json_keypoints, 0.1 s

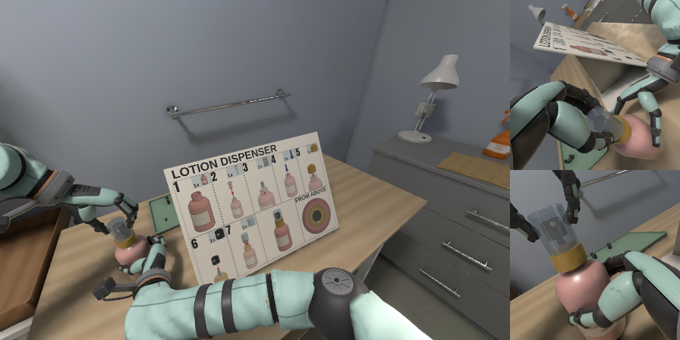R 459 347 62, 20 91 -36, 98 -20 4, 59, tips 15 4 104, 17 76 105, 3 76 105. L 461 350 161, 1 0 -100, -61 80 -1, 28, tips 13 -18 104, 21 -59 105, 5 -58 104. Base. Camera 231 13 465, 84 12 -54, 13 -99 -3
{"right": {"points": [435.2, 237.5, 105.5, 419.8, 354.6, 60.7, 497.6, 339.1, 63.7], "thumb": [14.9, 4.0, 104.4], "index": [17.4, 76.0, 105.2], "middle": [2.9, 76.1, 104.9]}, "left": {"points": [460.2, 350.6, 281.5, 446.9, 369.4, 161.3, 475.8, 331.4, 161.7], "thumb": [13.0, -18.0, 104.3], "index": [20.7, -59.1, 105.1], "middle": [4.7, -57.7, 104.0]}, "base": [0.0, 0.0, 0.000]}

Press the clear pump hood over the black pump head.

{"right": {"points": [435.4, 237.8, 105.6, 427.3, 353.4, 61.0, 490.2, 340.9, 63.3], "thumb": [17.7, 50.9, 90.4], "index": [16.9, 42.9, 99.1], "middle": [3.4, 59.9, 101.9]}, "left": {"points": [461.2, 351.3, 275.6, 451.4, 364.4, 155.6, 471.3, 338.2, 155.6], "thumb": [15.9, -42.7, 96.5], "index": [18.9, -46.9, 102.2], "middle": [5.4, -48.0, 101.1]}, "base": [-0.1, 0.0, 0.000]}
